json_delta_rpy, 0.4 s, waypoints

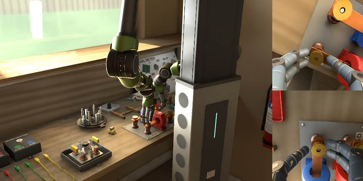R 342 -58 74, -5 -2 -100, -91 -40 5, 35, tips 0 -26 146, 12 26 147, -12 25 147. L 199 91 74, -3 5 -100, 59 -81 -5, 35, tips 0 27 145, 12 -25 147, -12 -25 146. Base. Camera -910 766 702, 83 -45 -33, -48 -88 -1

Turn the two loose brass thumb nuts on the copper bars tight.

{"right": {"position": {"x": 0.0, "y": 0.1, "z": -0.1}, "rotation": {"roll": 0.0, "pitch": 0.0, "yaw": -0.1}, "grip": 0.19, "thumb": {"thumb_x": 0.0, "thumb_y": 5.1, "thumb_z": 0.0}, "index": {"index_x": 0.0, "index_y": -6.9, "index_z": 0.0}, "middle": {"middle_x": 0.0, "middle_y": -5.0, "middle_z": 0.0}}, "left": {"position": {"x": 0.3, "y": 0.3, "z": -0.2}, "rotation": {"roll": 0.0, "pitch": 0.0, "yaw": -0.4}, "grip": 0.21, "thumb": {"thumb_x": 0.0, "thumb_y": -4.0, "thumb_z": 0.0}, "index": {"index_x": 0.0, "index_y": 5.0, "index_z": 0.0}, "middle": {"middle_x": 0.0, "middle_y": 4.0, "middle_z": 0.0}}}
